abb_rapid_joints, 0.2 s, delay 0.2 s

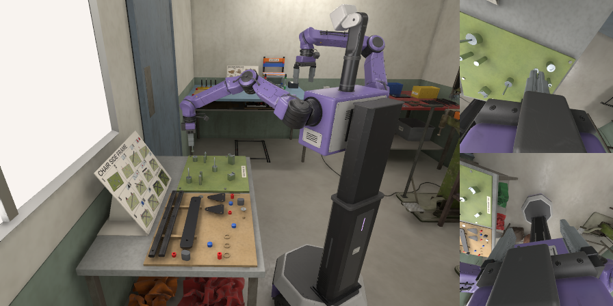R joints 151 24 72 99 3 -114 105, 356 -38 464, 0 0 -100, 0 -100 0, 94. L joints 113 7 -48 66 67 -75 40, 542 536 145, -1 0 -100, 95 -32 -1, 5. Torso joints 776. Base. Camera -743 992 702, 80 -43 -41, -47 -88 1
T_ROB_R: MoveAbsJ [150.7,24.0,72.0,99.0,2.6,-114.3,105.2], vmax, fine, tool0;
T_ROB_R: g_MoveTo 94.0;
T_ROB_L: MoveAbsJ [112.6,6.6,-47.6,65.9,67.2,-75.3,39.8], vmax, fine, tool0;
T_ROB_L: g_MoveTo 4.7;
Set_torso [776.5];
Set_base [0.0,0.0,0.0];

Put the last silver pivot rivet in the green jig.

T_ROB_R: MoveAbsJ [150.7,24.1,72.0,99.3,2.5,-114.1,105.2], vmax, fine, tool0;
T_ROB_L: MoveAbsJ [101.8,11.1,-44.3,47.0,67.7,-78.6,50.2], vmax, fine, tool0;
T_ROB_L: g_MoveTo 0.0;
Set_torso [777.7];
